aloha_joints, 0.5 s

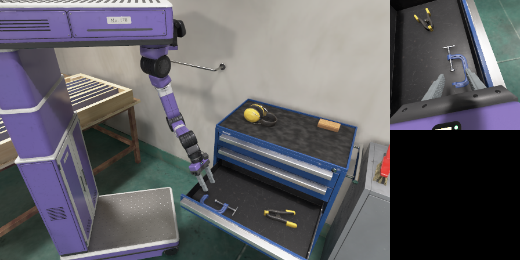R joints -39 18 120 120 3 -89 -41, 522 -380 125, 35 -33 -87, -70 -72 0, 59. Torso joints 486. Camera 269 -1270 1015, 17 84 -52, 98 -19 1
[-0.680, 0.312, 2.092, 2.095, 0.058, -1.546, -0.707, 0.53, 0.486]

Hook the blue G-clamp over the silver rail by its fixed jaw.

[-0.621, 0.183, 1.988, 1.869, 0.116, -1.380, -0.620, 0.34, 0.485]
